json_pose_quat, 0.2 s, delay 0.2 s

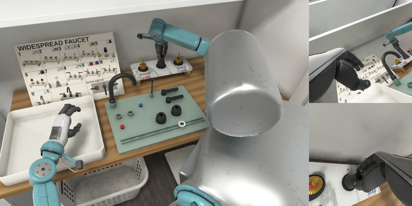R 604 -456 122, 0 0 -100, 22 -98 0, 26, tips 15 26 124, 22 67 125, 4 67 125. L 588 109 148, 35 -78 -52, -37 39 -84, 40, tips 15 -19 124, 21 -75 125, 4 -74 125. Base. Camera 81 375 709, 40 -60 -69, -82 -57 2
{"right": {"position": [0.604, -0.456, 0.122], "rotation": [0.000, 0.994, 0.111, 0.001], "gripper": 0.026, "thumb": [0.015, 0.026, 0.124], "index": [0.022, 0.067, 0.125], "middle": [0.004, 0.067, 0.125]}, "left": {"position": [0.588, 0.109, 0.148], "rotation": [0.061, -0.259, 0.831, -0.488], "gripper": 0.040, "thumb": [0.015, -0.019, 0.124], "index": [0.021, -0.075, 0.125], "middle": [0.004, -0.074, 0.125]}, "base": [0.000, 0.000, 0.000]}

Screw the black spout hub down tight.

{"right": {"position": [0.604, -0.456, 0.121], "rotation": [0.000, 0.988, 0.157, 0.001], "gripper": 0.028, "thumb": [0.014, 0.025, 0.124], "index": [0.021, 0.068, 0.125], "middle": [0.004, 0.068, 0.125]}, "left": {"thumb": [0.014, -0.019, 0.124], "middle": [0.004, -0.075, 0.125]}}
